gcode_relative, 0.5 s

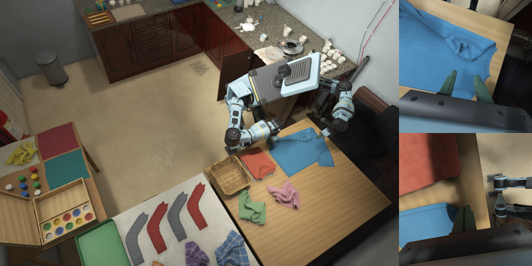R 385 -155 809, 0 0 -100, -100 -3 0, 2. L 532 167 883, -26 -2 -96, -8 100 0, 40. Base. Camera 1033 -1070 2361, -50 27 -83, 44 90 3

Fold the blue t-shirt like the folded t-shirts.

T1 G91 G1 X-18.2 Y-15.8 Z5.7 A-9.7 B-0.5 C1.0 S0.3
